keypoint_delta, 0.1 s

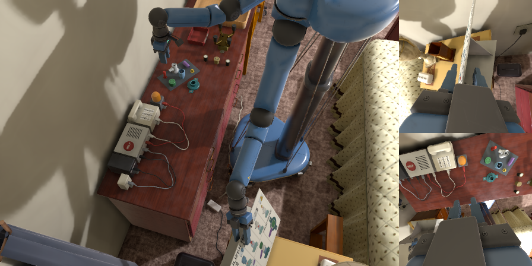R -183 1052 983, -1 100 0, 29 0 96, 26. L 139 1321 246, 13 71 -69, -80 49 35, 40. Base. Camera 1470, -2 87 49, 100 3 0

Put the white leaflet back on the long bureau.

R500500500 L500500500531482485468521513 B500500500
